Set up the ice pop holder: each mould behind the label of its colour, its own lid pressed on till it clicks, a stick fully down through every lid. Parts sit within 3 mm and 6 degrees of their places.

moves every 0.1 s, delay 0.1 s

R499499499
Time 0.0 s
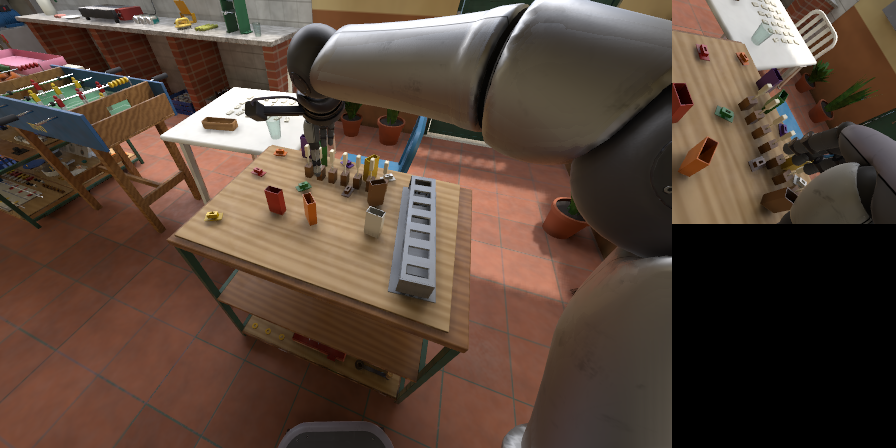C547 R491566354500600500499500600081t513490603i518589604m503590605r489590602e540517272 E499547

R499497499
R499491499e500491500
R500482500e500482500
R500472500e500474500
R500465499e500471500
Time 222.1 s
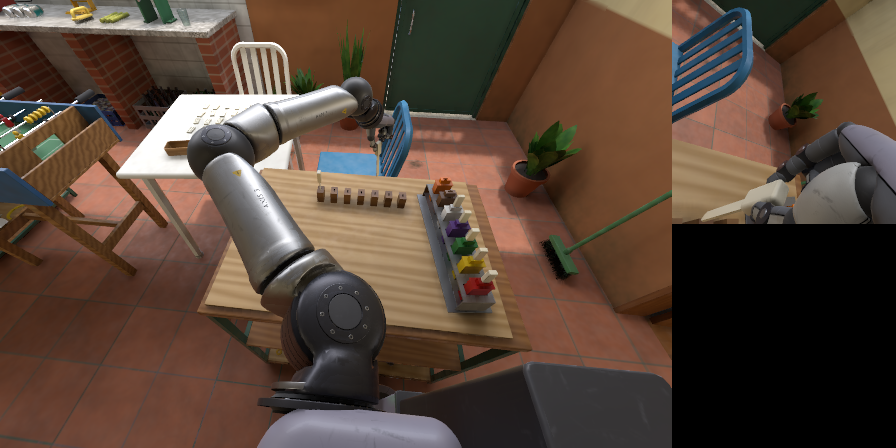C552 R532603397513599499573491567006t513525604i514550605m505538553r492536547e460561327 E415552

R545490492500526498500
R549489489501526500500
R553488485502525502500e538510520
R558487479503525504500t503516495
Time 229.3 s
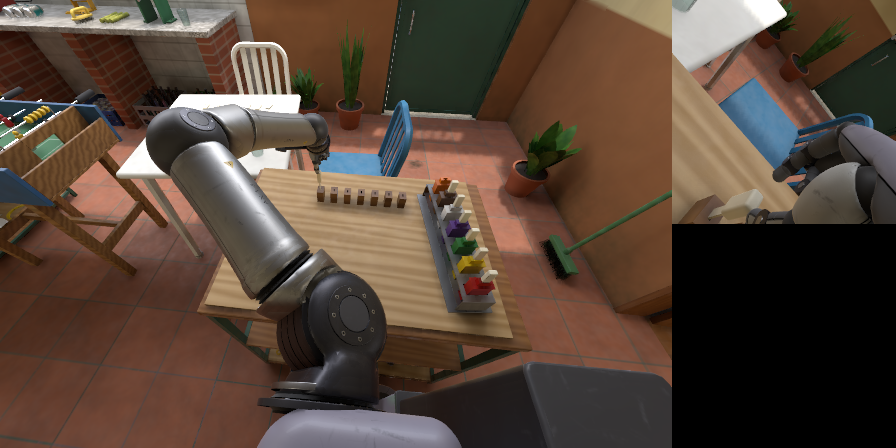C552 R486623400500600500511500599016t513519605i513560605m505536562r492533555e453549317 E415552

hold
R500507499
R501515499
R501520499
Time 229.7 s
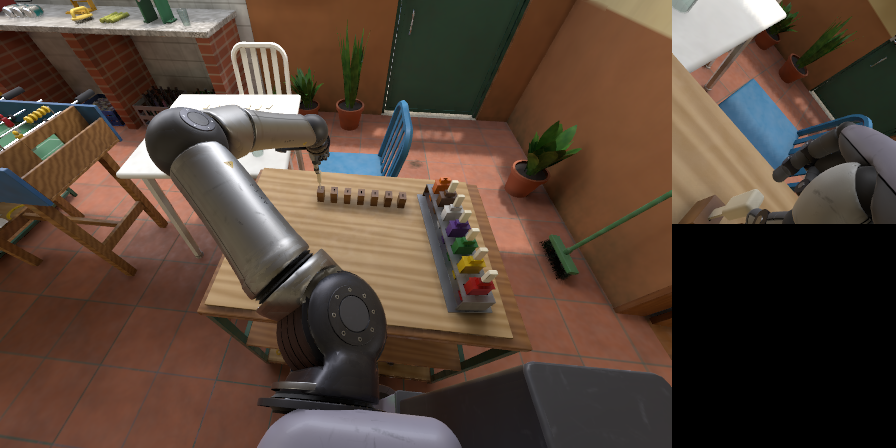C552 R486624400500600500511500599016t513519605i513560605m505536562r492533555e453549318 E415552

R501519499t500505500i500496500
R501514499i500495500
R500509499t500505500i500495500
Rt500505500i500495500
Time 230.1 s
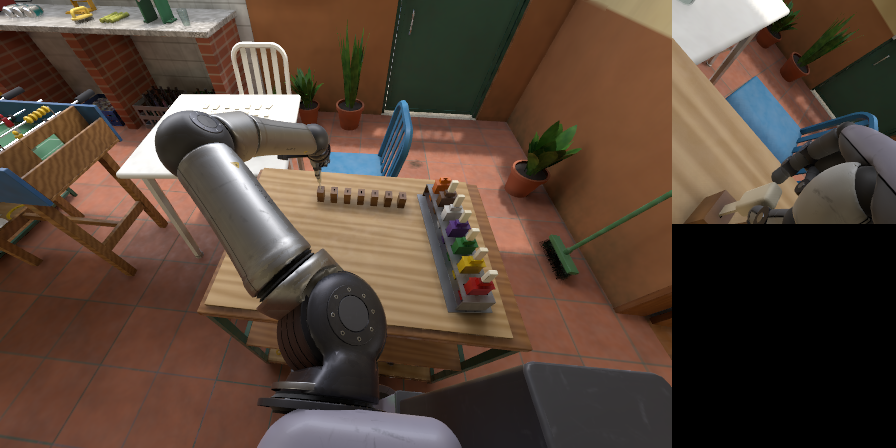C552 R486630400500600500511500599010t513523605i513556605m505536562r492533555e454551319 E415552

R500502499t499505500i500495500
Rt500503500
Rt501506498i501493498m500500499
Rt502512495i502487495m500500497r500500498
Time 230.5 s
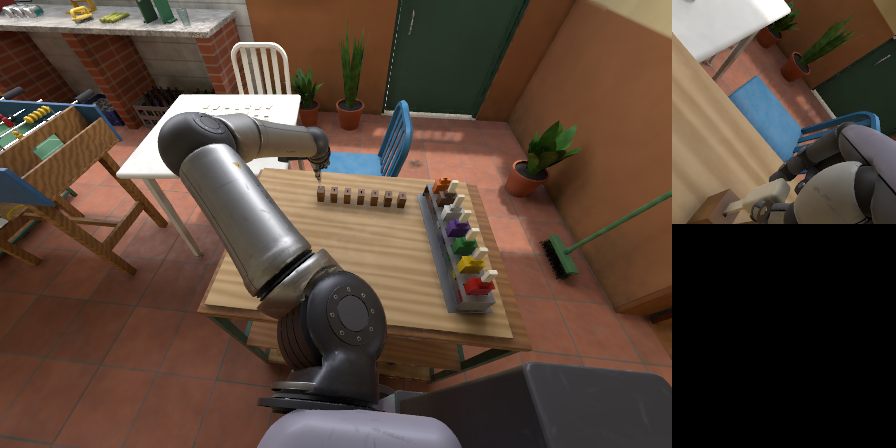C552 R486631400500600500511500599006t513526605i513553606m505536562r492533555e454551320 E415552

R500497499t502517493i503483493
R500487499i502485494m500500497r500500497
R501473499m500500497
R503457499500501500500r500500498e496486489
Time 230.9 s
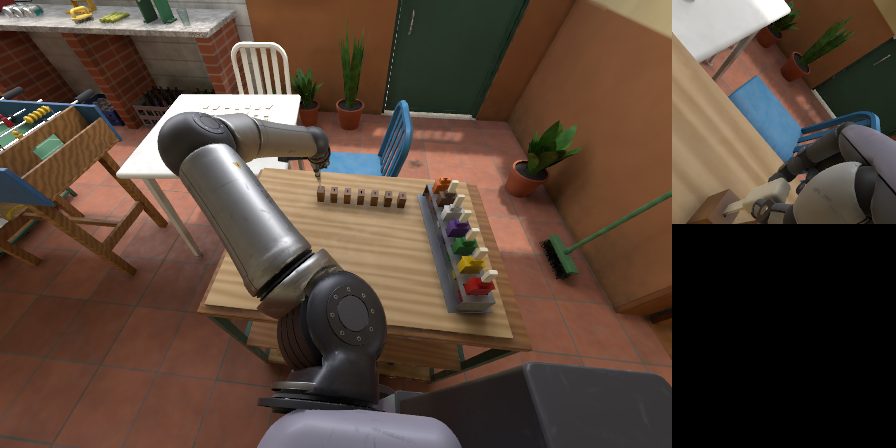C552 R486629400500600500511500599004t513527604i513551605m505537559r492534552e454550319 E415552

R508446498500503501500i503484494m500500497r500500498e496485488
R523447498501509500500
R539455498501515499500m500500497r500500498
R547467499501520499500
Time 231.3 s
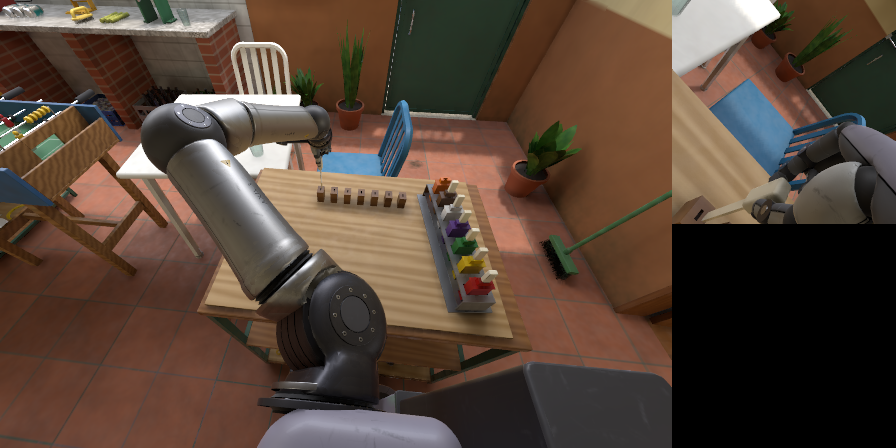C552 R490614400500600500516500599005t513527604i513552605m505537556r492534550e453546316 E415552

R549476500501523498500
R547482501502524498500m500501499r500501499
R545485501502525497500e503519513
R545487501502525497500e504523515
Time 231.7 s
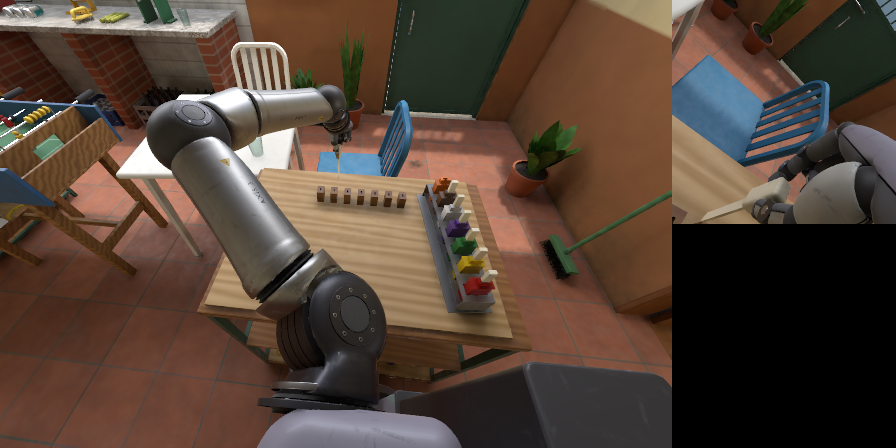C552 R505607400502600501539498592005t513527604i514552605m505537554r492534549e455548319 E415552

R546488501502525496500m500501499r500501499
R548489501501525496500
R550489500501526497500
R552489499501526497500r499501499
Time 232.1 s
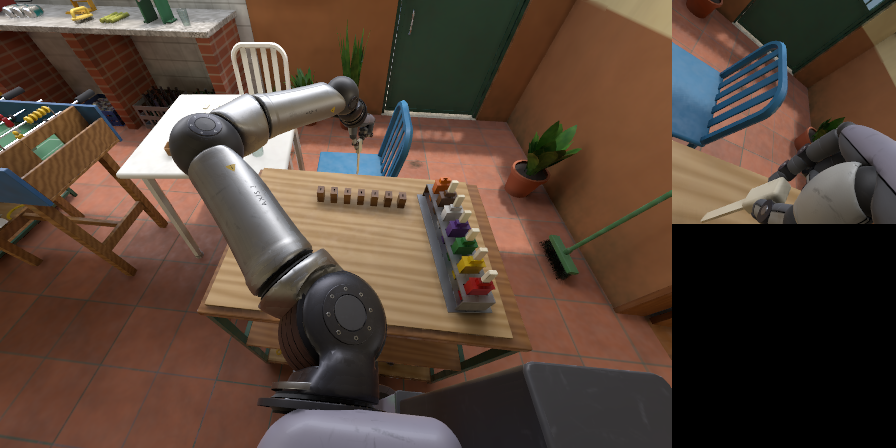C552 R520603401506600502562495578006t513527604i514552605m505538553r492535548e458555324 E415552

R555488498501526498500
R557488496501525499500
R560487494501525500500
R562488492501525502500e543513523
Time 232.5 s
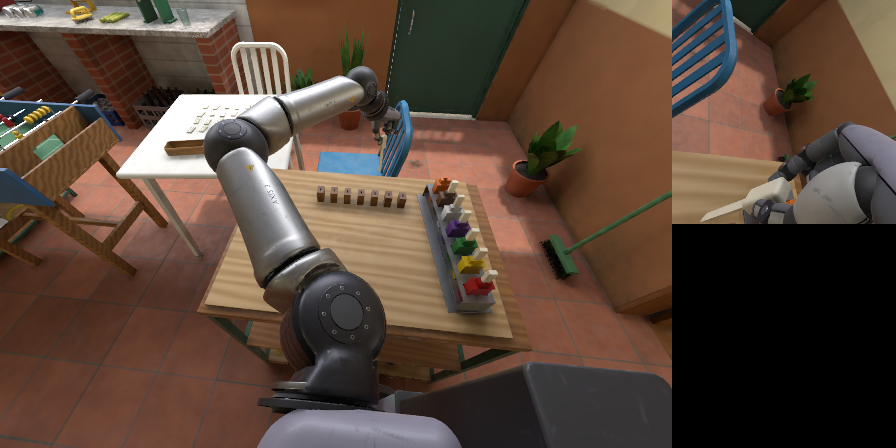C552 R537600401508600501581494558006t513527604i514552605m505538552r491536547e466560331 E415552

R564488491501525503500e548515522
R564489490501525503500e553512520
R563490489502525504500e556512517
R561492489502525504500
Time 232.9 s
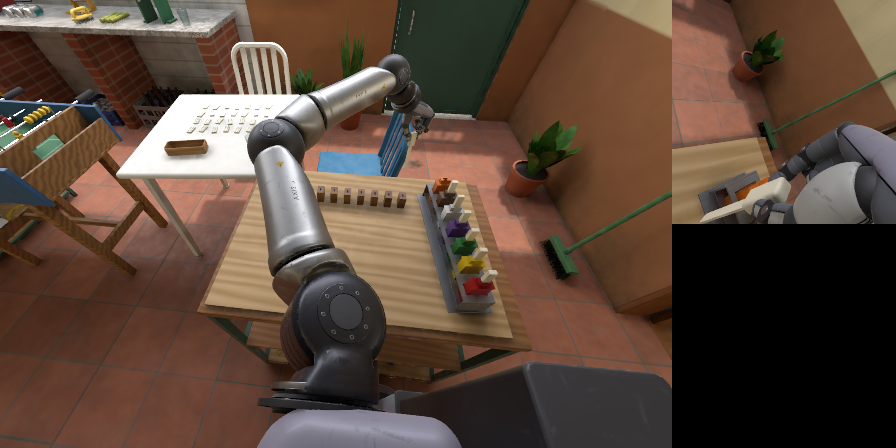C552 R556597398504600500594496534006t513527604i514552605m505538552r491536547e482563337 E415552

R560495489502524504500
R557501491502521503500
R553507492501517502500
R540514494501512501500
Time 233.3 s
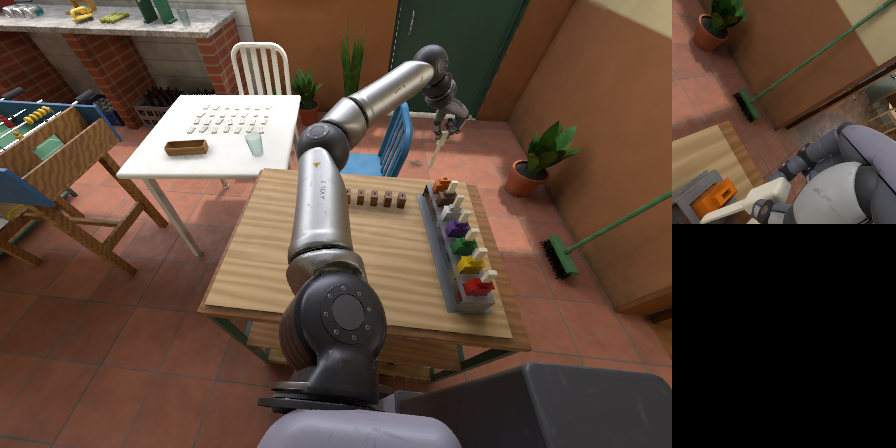C552 R575596396500600501600500510006t513527604i514552605m505538552r491536547e501569340 E415552

R526517495501508500500
R513514497501505500500
hold
hold
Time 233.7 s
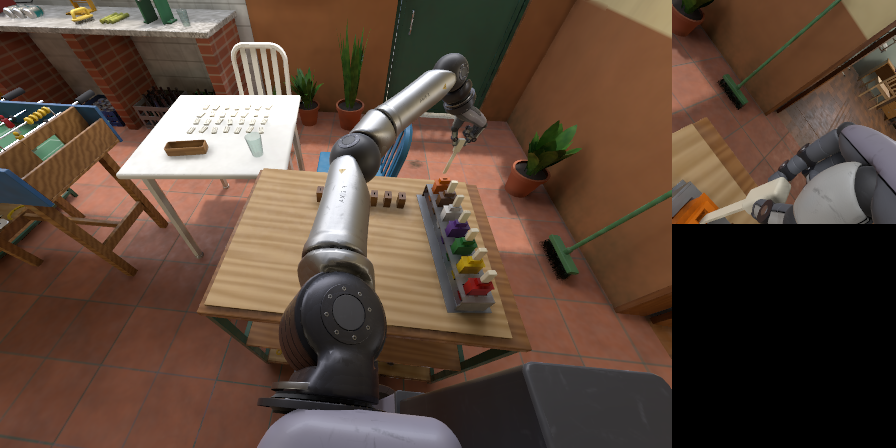C552 R583600395500600502600500500006t513527604i514552605m505538552r491536547e508572339 E415552

hold
hold
hold
R496501498499502496500
R495502498499503493500
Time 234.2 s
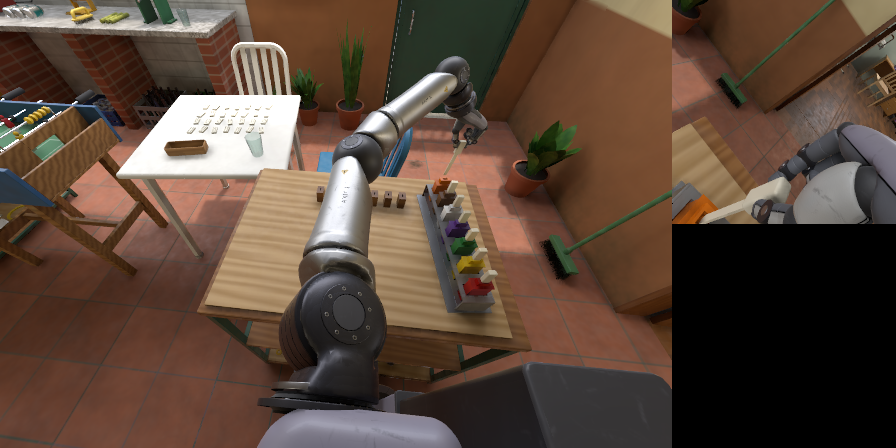C552 R584601395500600502600500500006t513527604i514552605m505538552r491536547e508572339 E415552

R494504498499503493500
R496504498
R498505499
R499507499
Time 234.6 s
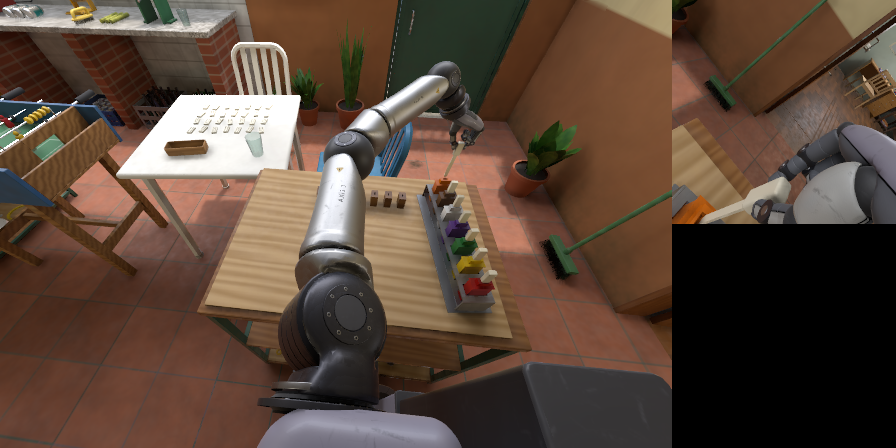C552 R583602394506600501600494497006t513527604i514552605m505538552r491536547e505570339 E415552

R499509499
R498511499
R499513499
R499517498
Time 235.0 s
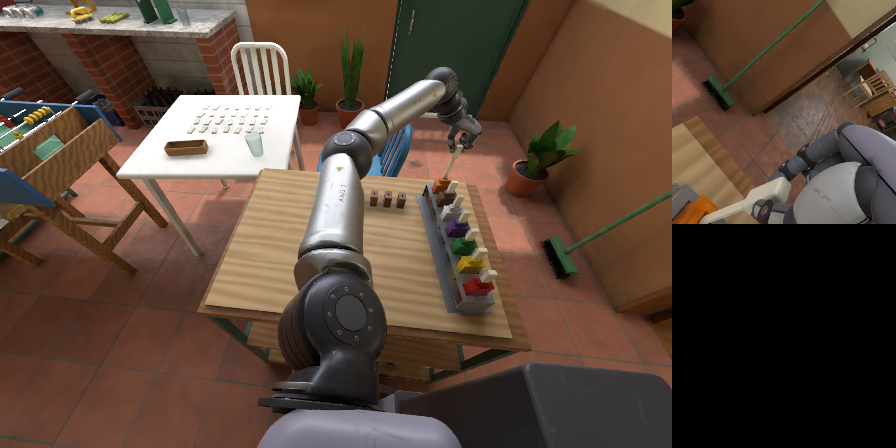C552 R583606394506600501600494497006t513527604i514552605m505538552r491536547e504570340 E415552

R499524498
R499530499
R498533499
R499533499
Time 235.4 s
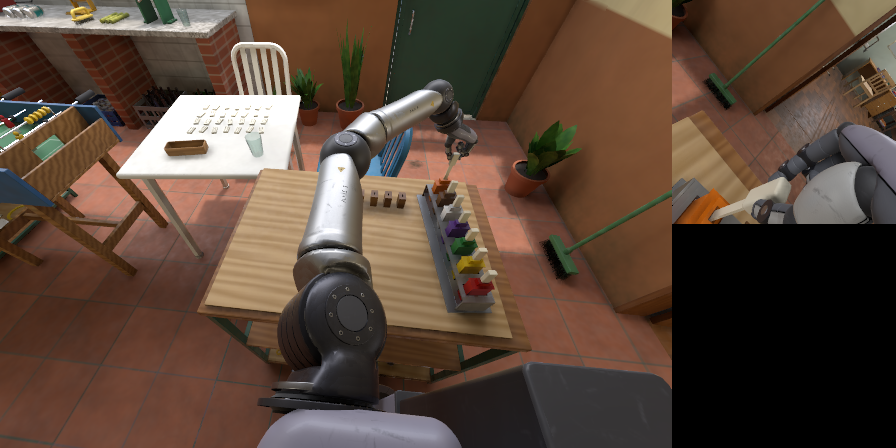C552 R583613394507600501600493497006t513527604i514552605m505538552r491536547e503571340 E415552

R499529499
R499523499
R499516499t503516495
R499510499
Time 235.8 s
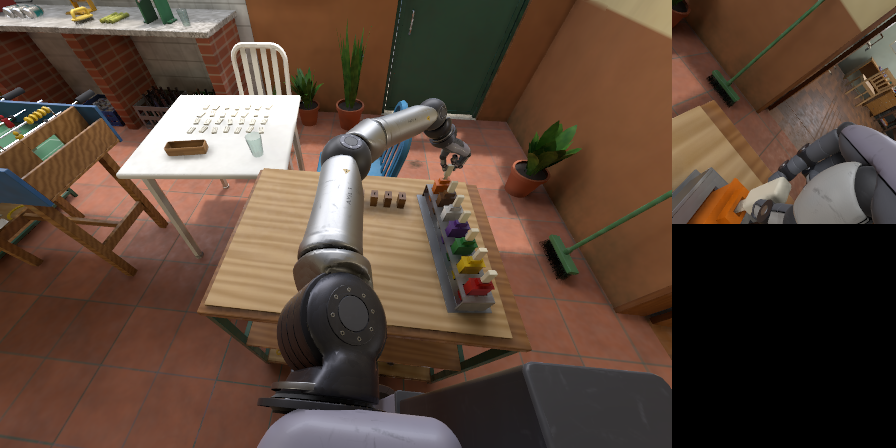C552 R583622394507600501600494497006t513527604i514552605m505538552r491536547e504572340 E415552

R499505499
hold
hold
hold
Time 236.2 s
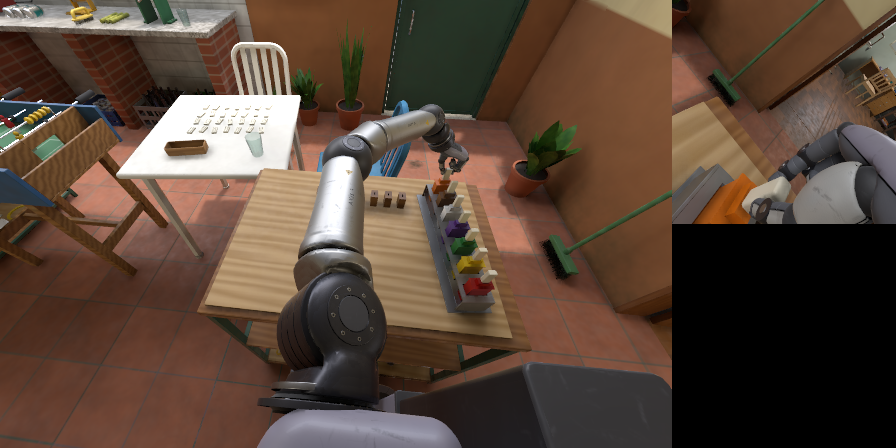C552 R583624394507600501600493497006t515527604i514552605m505538552r491536547e504573340 E415552

Rt500509498i501492498
R498499499t500499500i500499500
Rt500499500i500501500
R498497499t500497500i500502500
R499489499t500497500i500503500
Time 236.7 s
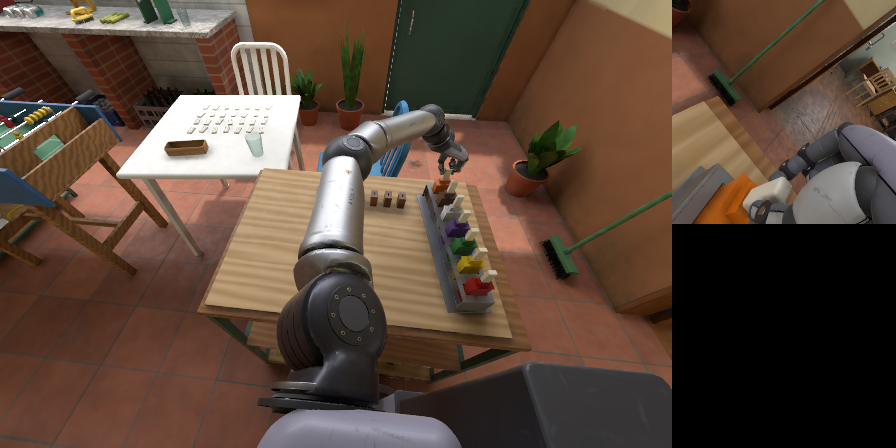C552 R583624394506600501600494497009t514524605i513554605m505538552r491536547e504572340 E415552

R498478498t500495500i500505500m500499502r500499502
R495465493t499496500m500499506r500498505
R491456486m500498506r501498506
R485451478t499499500i499501500m500499506r501499505
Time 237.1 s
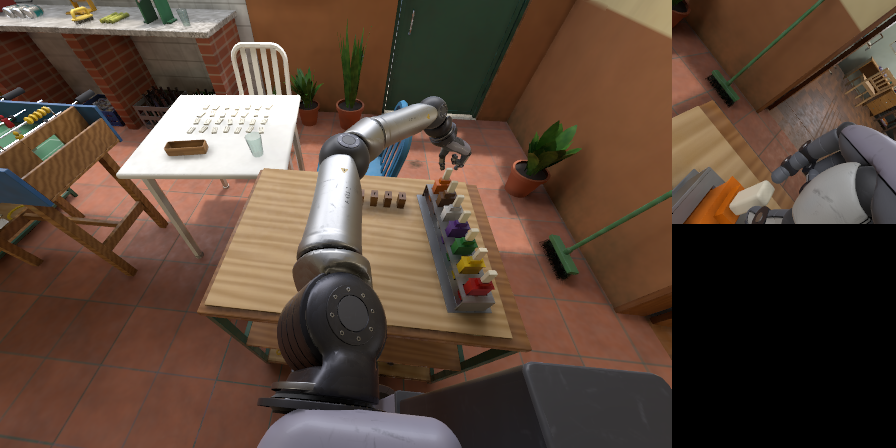C552 R582614392506600501600494497015t514520605i513559605m505536558r492534552e501570340 E415552

R481451473t499497500i499503500m500500504r500500504
R479456470t499493500i499507500m500500502
R479463471i500506500m500500502
R482476475
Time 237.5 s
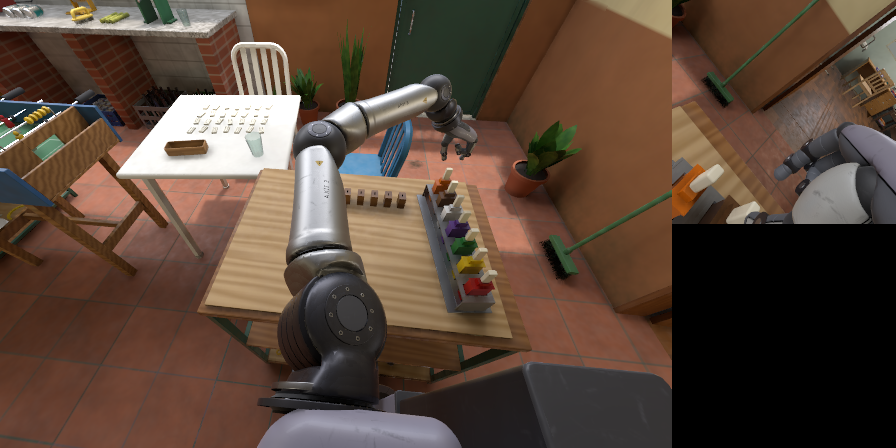C552 R577602385507600501600493497023t513515605i512565605m505536561r491534555e490564339 E415552

R486488480
R491496487
hold
hold
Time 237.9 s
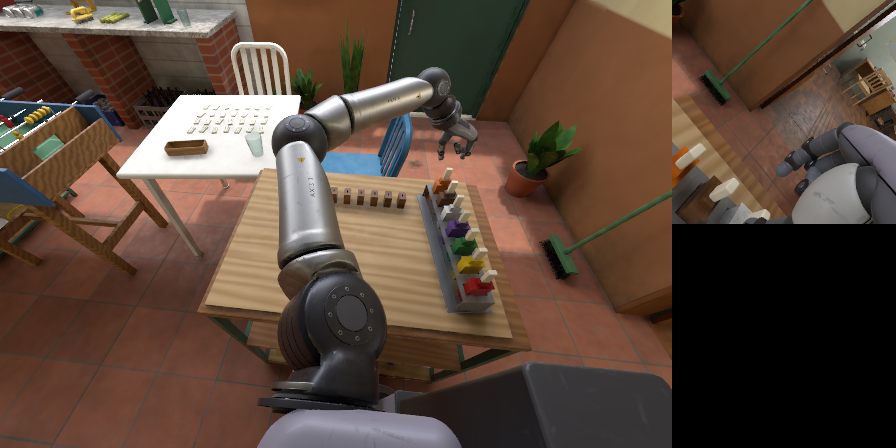C552 R573599380507600501600493497025t512513605i513566605m505536562r491534555e484562337 E415552

hold
hold
hold
hold
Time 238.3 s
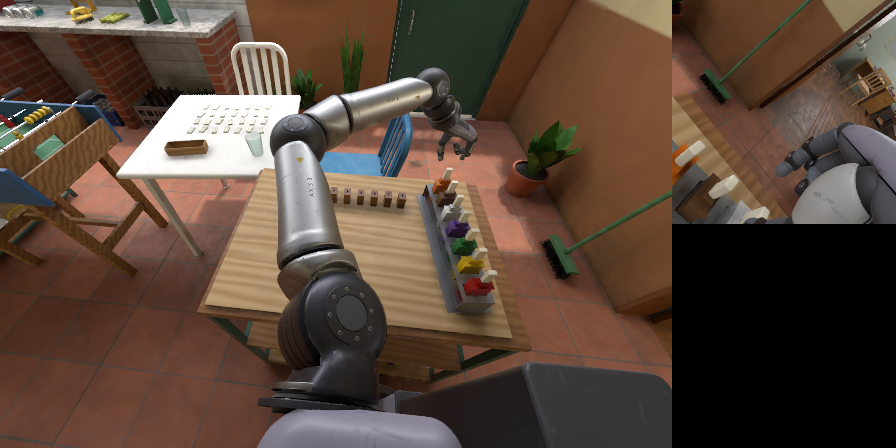C552 R573600380506600501600494497025t512513605i513566605m505536562r491534555e484562337 E415552

hold
hold
hold
hold
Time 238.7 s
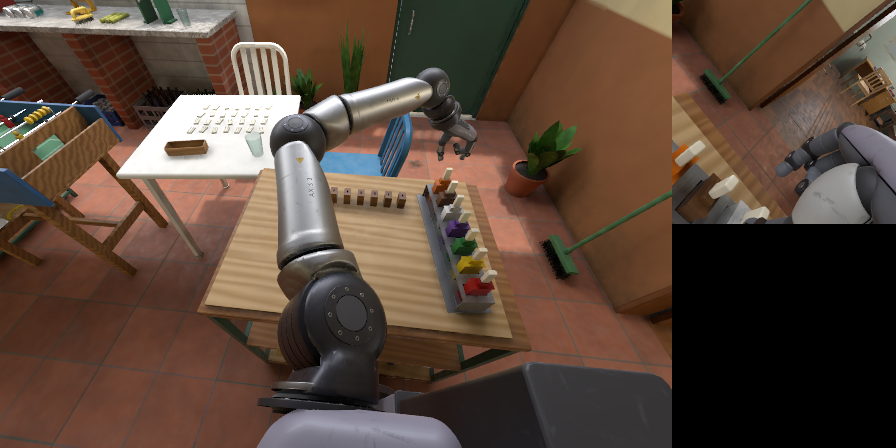C552 R573600380506600501600494497025t512513605i513566605m505536562r491534555e484562337 E415552

done
